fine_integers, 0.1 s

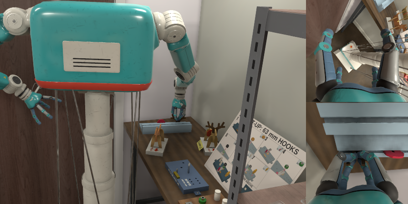R 488 -404 826, 0 0 -100, 59 80 0, 3, tips 0 -6 120, 8 0 123, 0 11 122, -11 0 122. L 254 267 944, 23 -68 -70, 25 -66 71, 126, tips 0 73 123, 73 0 123, 0 -73 123, -73 0 123. Base. Camera -1166 -149 1519, 94 -6 -34, -5 -100 4
48764,-40428,82644,-9835,-29827,-38,326,0,-579,12039,768,0,12302,0,1087,12245,-1139,0,12202,25386,26720,94402,23172,4072,1471,12610,0,7273,12311,7281,0,12308,0,-7281,12307,-7280,0,12308,0,0,0

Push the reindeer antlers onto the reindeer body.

48611,-40402,83610,-9871,-29938,-6,0,0,1918,9746,-3226,0,7783,0,-2876,8127,2651,0,8295,25378,26710,94410,23175,4076,1461,12610,0,7274,12311,7281,0,12307,0,-7282,12307,-7282,0,12307,1,0,-3
